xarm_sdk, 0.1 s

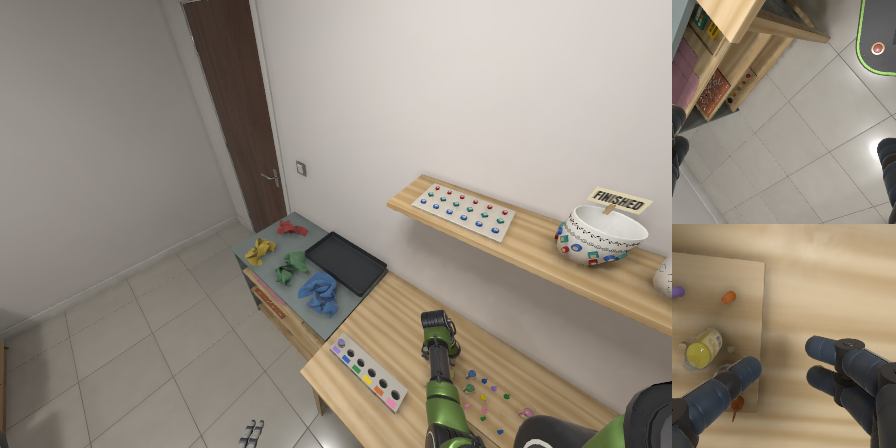R 425 -394 892, 3 5 -100, 53 85 6, 30, tips 0 -24 145, 12 23 146, -12 23 146. L 166 212 1011, 48 -5 -88, -87 8 -48, 126, tips 0 75 145, 12 -74 147, -12 -74 147. Base. Camera 116 -3 1845, 76 -3 -65, -4 -100 0
right.set_servo_cartesian([424.7, -393.5, 892.1, 176.7, -0.3, 148.0])
right.set_gripper_position(201)
right.move_thumb(0.0, -24.0, 145.2)
right.move_index(11.5, 22.9, 146.1)
right.move_middle(-11.5, 22.7, 146.4)
left.set_servo_cartesian([166.3, 211.7, 1011.4, -151.3, -0.2, -95.2])
left.set_gripper_position(850)
left.move_thumb(0.0, 75.2, 145.4)
left.move_index(11.5, -74.1, 146.5)
left.move_middle(-11.5, -74.1, 146.5)
base.move(0.0, 0.0, 0.0)

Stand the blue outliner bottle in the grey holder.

right.set_servo_cartesian([398.4, -484.6, 887.7, 177.6, -0.1, 126.9])
right.set_gripper_position(200)
right.move_thumb(0.0, -23.5, 145.2)
right.move_index(11.5, 23.0, 146.1)
right.move_middle(-11.5, 22.0, 146.3)
left.set_servo_cartesian([166.4, 211.7, 1011.4, -151.3, -0.1, -95.2])
